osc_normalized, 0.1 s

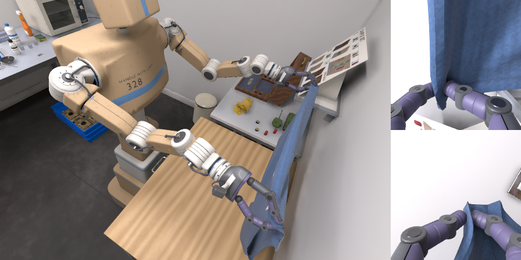R 741 -316 1367, 97 -24 4, -7 -45 -89, 1, tips 0 5 143, 0 22 146. L 736 304 1339, 100 1 -9, -9 0 -100, 0, tips 0 -6 142, 0 -22 145. Base. Camera 616 -546 1795, -27 61 -75, 86 50 10

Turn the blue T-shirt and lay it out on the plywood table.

[0.044, 0.007, -0.041, -0.010, -0.009, 0.012, 1.00, 0.000, 0.000, 0.000, 0.000, 0.000, 0.000, 0.048, 0.013, -0.040, 0.000, 0.000, 0.000, 1.00, 0.000, 0.000, 0.000, 0.000, 0.000, 0.000, 0.000, 0.000, 0.000]
